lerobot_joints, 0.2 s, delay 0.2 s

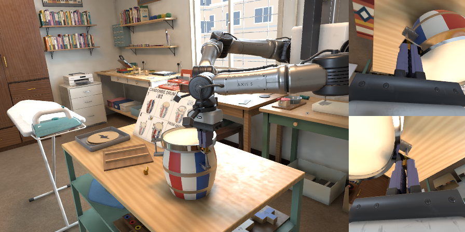R joints 102 1 -116 69 -69 71 71, 584 51 226, 0 0 -100, -16 -99 0, 7. L joints 89 33 -95 69 91 -85 -110, 651 244 225, 0 1 -100, 55 -84 -1, 3. Torso joints 394. Base. Camera 894 944 536, -20 -94 -29, -97 23 -7
{"right_j1.pos": 101.5, "right_j2.pos": 0.6, "right_j3.pos": -115.9, "right_j4.pos": 68.6, "right_j5.pos": -68.9, "right_j6.pos": 70.8, "right_j7.pos": 70.7, "right_grip.pos": 7, "left_j1.pos": 89.4, "left_j2.pos": 32.8, "left_j3.pos": -94.7, "left_j4.pos": 69.4, "left_j5.pos": 91.0, "left_j6.pos": -85.4, "left_j7.pos": -110.1, "left_grip.pos": 3, "t1.pos": 394.0, "forward.pos": 0.0, "left.pos": 0.0, "turn_left.pos": 0.0}

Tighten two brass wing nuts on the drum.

{"right_j1.pos": 101.3, "right_j2.pos": 0.5, "right_j3.pos": -115.6, "right_j4.pos": 67.9, "right_j5.pos": -68.7, "right_j6.pos": 71.4, "right_j7.pos": 63.9, "right_grip.pos": 48, "left_j1.pos": 89.2, "left_j2.pos": 32.9, "left_j3.pos": -94.5, "left_j4.pos": 69.1, "left_j5.pos": 91.5, "left_j6.pos": -85.3, "left_j7.pos": -104.2, "left_grip.pos": 48, "t1.pos": 394.2, "forward.pos": 0.0, "left.pos": -0.1, "turn_left.pos": 0.0}
